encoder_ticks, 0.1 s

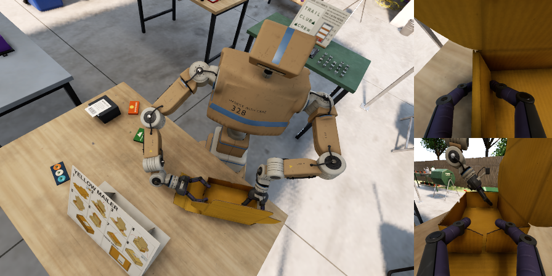R joints 59 37 -82 62 -27 58 127, 451 -120 76, 1 99 -15, 100 -1 0, 45, tips 0 -31 146, 0 31 147. L joints 87 11 -110 98 -66 -48 -95, 492 117 28, 65 -1 -76, 1 -100 2, 18, tips 0 18 144, 0 -17 144. Torso joints 470. Base. Camera 721 -193 952, -54 2 -84, -20 97 15
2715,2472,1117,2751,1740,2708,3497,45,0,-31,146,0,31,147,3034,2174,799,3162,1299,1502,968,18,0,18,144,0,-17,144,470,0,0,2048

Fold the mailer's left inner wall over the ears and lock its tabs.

2709,2467,1113,2740,1742,2712,3493,52,0,-33,146,0,35,147,3033,2175,796,3158,1295,1507,965,0,0,-5,132,0,15,126,470,0,0,2048
